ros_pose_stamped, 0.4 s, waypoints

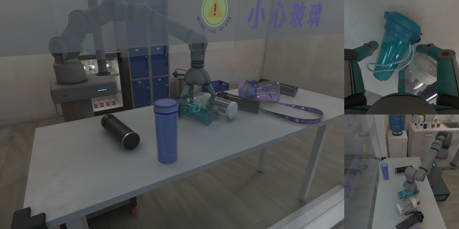R 513 505 70, -3 1 -100, -24 97 1, 108, tips 0 -77 179, 48 25 178, -52 30 179. Camera 1314 -37 434, -82 42 -40, 46 89 -2
pose: {position: {x: 0.5130, y: 0.5046, z: 0.0698}, orientation: {x: 0.123, y: -0.992, z: -0.005, w: 0.016}}
gripper: {position: 0.1084}
thumb: {thumb_x: 0.0000, thumb_y: -0.0773, thumb_z: 0.1793}
index: {index_x: 0.0483, index_y: 0.0251, index_z: 0.1785}
middle: {middle_x: -0.0521, middle_y: 0.0304, middle_z: 0.1790}

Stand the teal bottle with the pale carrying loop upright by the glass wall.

pose: {position: {x: 0.5280, y: 0.4994, z: 0.0445}, orientation: {x: 0.122, y: -0.991, z: 0.057, w: 0.001}}
gripper: {position: 0.1086}
thumb: {thumb_x: 0.0000, thumb_y: -0.0771, thumb_z: 0.1793}
index: {index_x: 0.0485, index_y: 0.0247, index_z: 0.1790}
middle: {middle_x: -0.0520, middle_y: 0.0304, middle_z: 0.1791}
